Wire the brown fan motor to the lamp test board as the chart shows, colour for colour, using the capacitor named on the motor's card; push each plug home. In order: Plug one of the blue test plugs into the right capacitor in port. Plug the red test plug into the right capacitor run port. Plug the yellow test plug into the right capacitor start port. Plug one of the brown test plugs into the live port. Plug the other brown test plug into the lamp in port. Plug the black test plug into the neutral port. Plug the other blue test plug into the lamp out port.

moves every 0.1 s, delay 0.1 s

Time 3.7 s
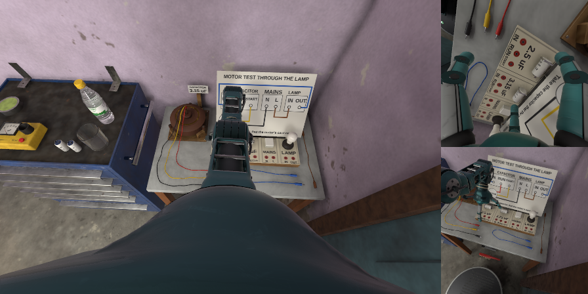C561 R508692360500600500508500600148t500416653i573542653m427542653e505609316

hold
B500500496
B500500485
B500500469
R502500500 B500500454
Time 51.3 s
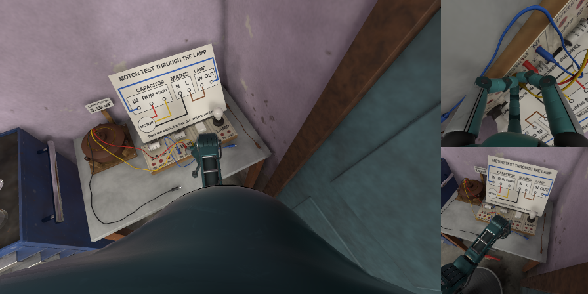C561 R471693357455568558453427550001t500499644i511506651m489506651e497644267

R499497501
Rt500499500
R500496501m500500499
R503492496
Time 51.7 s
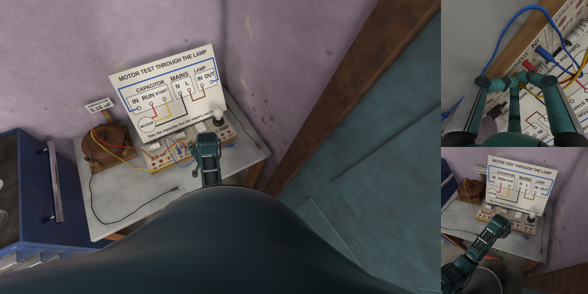C561 R471692357456568558453427550003t500498644i512507651m488507651e497644267

R507484491i500500499
R510475486
R512467485t500490504i503502500m497502501
R520467488503495492500t500481507i509505502m491505502
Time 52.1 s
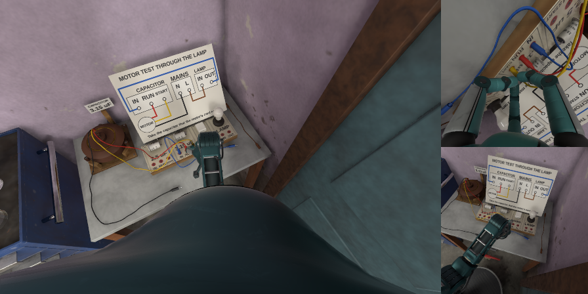C561 R473686354456568558453427550003t500498644i512507650m488507650e498645264

R529473494508489481500t500476507i513507502m487508502
R534487501510485473500t500482504
R534501506510484470500t500490502i507504501m493504501
R533510508510483468500
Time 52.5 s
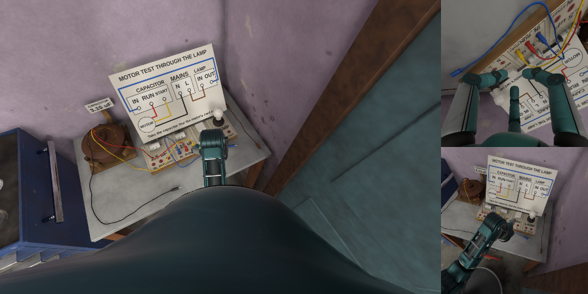C561 R484675351464572559433436536036t500474652i523513652m477513652e499645261

R534512508509483467500t500498500
R533513508507483467500
R533512509506482467500t500499500
R533512509505482467500
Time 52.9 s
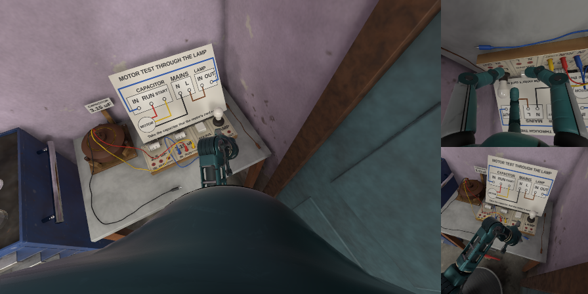C561 R498679354482577562405469511043t500470652i526515653m474515653e499646257

R533512508504482467500
R532511507503482467500
R532511507502481467500
R532510507501481468500
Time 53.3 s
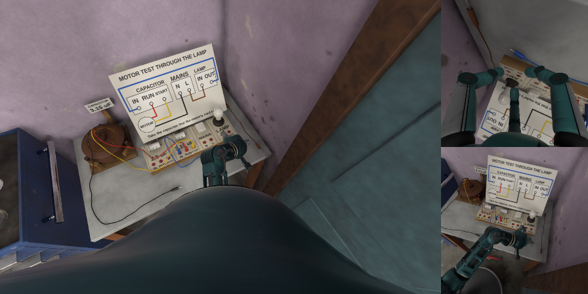C561 R512684358501577564402515484044t500470652i526515653m474515653e499646253

R532510506500480468500
R532511506498480468500
R530511506496480469500
R527511506494481473500
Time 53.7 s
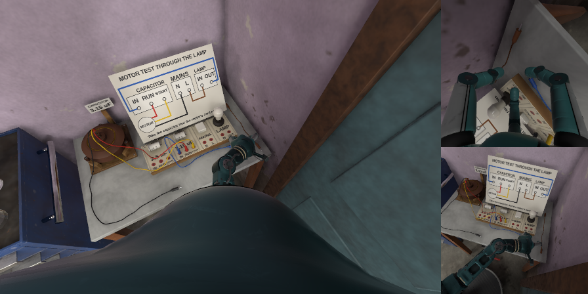C561 R526688361517573566426554460044t500470652i526515653m474515653e500647250

R524512504493483477500
R520511503493486482500
R516509501493489487500
R511506501495493492500
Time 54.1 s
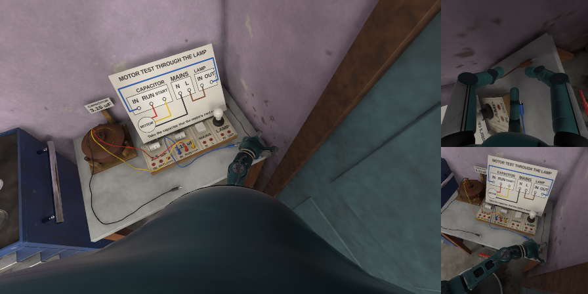C561 R536692363526572564460569440044t500470652i526515653m474515653e501647252

R506504500497496495500
R502502500
R501501500
R500500500500500500500
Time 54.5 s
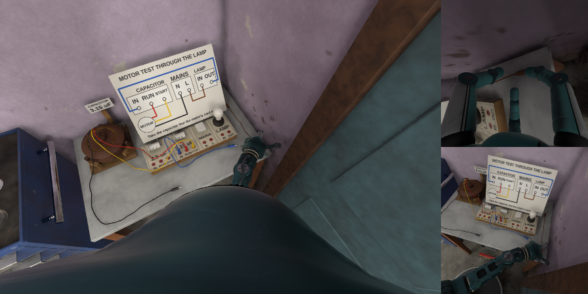C561 R539694363528573563470568433044t500470652i526515653m474515653e502646253

R500500500
hold
hold
R506503506
